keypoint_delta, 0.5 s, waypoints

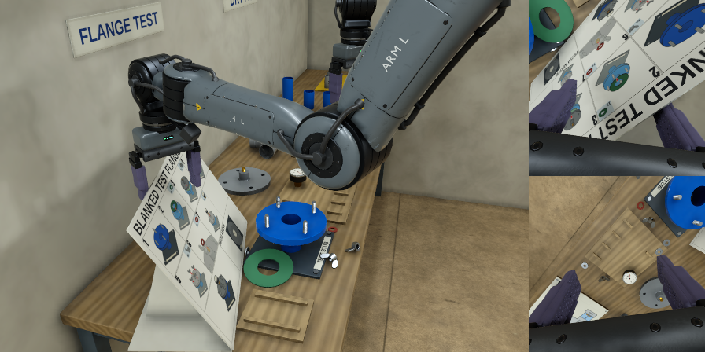R 202 306 1019, 0 100 0, -82 0 -57, 94. L -189 385 719, 0 100 0, -82 0 -57, 94. Base. Camera 636, -1 45 89, 100 3 0

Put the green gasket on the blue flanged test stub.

R500500500 L501501500500501500500500500 B509481525
